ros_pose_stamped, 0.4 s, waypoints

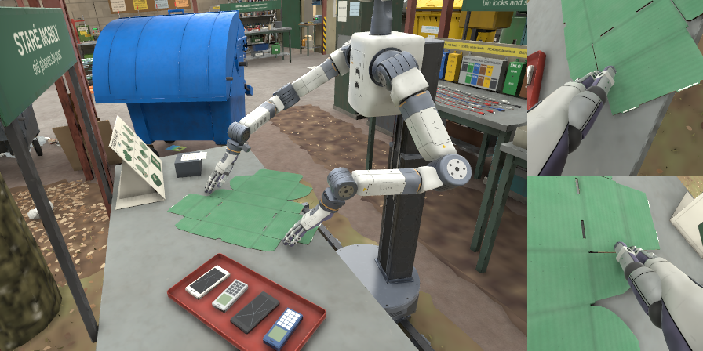R 636 7 821, -20 -8 -98, 91 36 -21, 30, tips 55 104 74, 27 144 97, 4 153 102, -17 144 98, -39 120 89. L 354 431 821, -19 6 -98, -94 29 20, 30, tips 56 -104 74, 27 -144 97, 4 -153 102, -17 -145 97, -39 -120 88. Base. Camera 543 1304 1499, -3 -89 -45, -100 6 -6
right_pose: {position: {x: 0.6361, y: 0.0072, z: 0.8206}, orientation: {x: -0.557, y: -0.823, z: 0.088, w: 0.059}}
right_gripper: {position: 0.0295}
right_thumb: {thumb_x: 0.0553, thumb_y: 0.1039, thumb_z: 0.0744}
right_index: {index_x: 0.0270, index_y: 0.1437, index_z: 0.0969}
right_middle: {middle_x: 0.0040, middle_y: 0.1530, middle_z: 0.1019}
right_ring: {ring_x: -0.0173, ring_y: 0.1445, ring_z: 0.0980}
right_little: {little_x: -0.0394, little_y: 0.1200, little_z: 0.0888}
left_pose: {position: {x: 0.3545, y: 0.4310, z: 0.8207}, orientation: {x: 0.591, y: -0.800, z: -0.084, w: 0.060}}
left_gripper: {position: 0.0297}
left_thumb: {thumb_x: 0.0557, thumb_y: -0.1039, thumb_z: 0.0739}
left_index: {index_x: 0.0269, index_y: -0.1437, index_z: 0.0969}
left_middle: {middle_x: 0.0045, middle_y: -0.1535, middle_z: 0.1018}
left_ring: {ring_x: -0.0175, ring_y: -0.1452, ring_z: 0.0973}
left_little: {little_x: -0.0392, little_y: -0.1204, little_z: 0.0885}
base: {forward: 0.0000, left: 0.0000, turn_left: 0.000}

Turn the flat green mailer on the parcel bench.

right_pose: {position: {x: 0.6354, y: 0.0088, z: 0.8001}, orientation: {x: -0.558, y: -0.823, z: 0.087, w: 0.058}}
right_gripper: {position: 0.0293}
right_thumb: {thumb_x: 0.0555, thumb_y: 0.1033, thumb_z: 0.0748}
right_index: {index_x: 0.0269, index_y: 0.1442, index_z: 0.0964}
right_ring: {ring_x: -0.0172, ring_y: 0.1445, ring_z: 0.0979}
right_little: {little_x: -0.0400, little_y: 0.1224, little_z: 0.0856}
left_pose: {position: {x: 0.3555, y: 0.4294, z: 0.8011}, orientation: {x: 0.591, y: -0.800, z: -0.083, w: 0.058}}
left_gripper: {position: 0.0294}
left_index: {index_x: 0.0269, index_y: -0.1442, index_z: 0.0964}
left_middle: {middle_x: 0.0040, middle_y: -0.1529, middle_z: 0.1020}
left_ring: {ring_x: -0.0172, ring_y: -0.1447, ring_z: 0.0980}
left_little: {little_x: -0.0399, little_y: -0.1231, little_z: 0.0850}
